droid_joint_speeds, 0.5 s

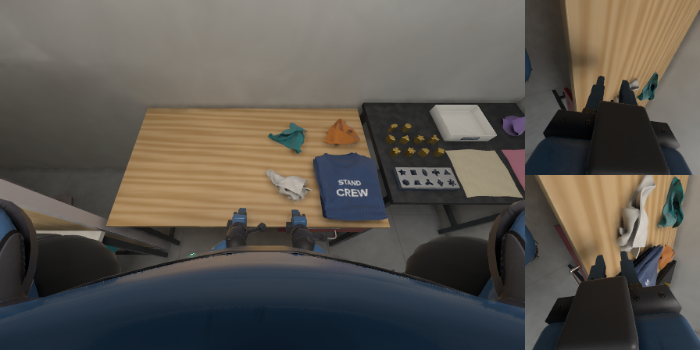R joints -40 -34 110 -36 -49 -30, 327 -138 903, 67 -2 -74, 74 -2 67, 30. L joints -50 -28 108 -38 -56 154, 334 84 903, 67 -1 -74, 74 -2 67, 30. Torso joints 837. Base. Head 0 63. Camera 93 -2 1743, 46 0 -89, 0 -100 0

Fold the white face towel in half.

[0.28, -0.05, -0.04, 0.09, 0.31, -0.29, 0.65, -0.02, 0.00, 0.00, -0.01, -0.02, 0.02, 0.68, 0.000, 0.000, 0.000, 0.000, 0.00, 0.00]
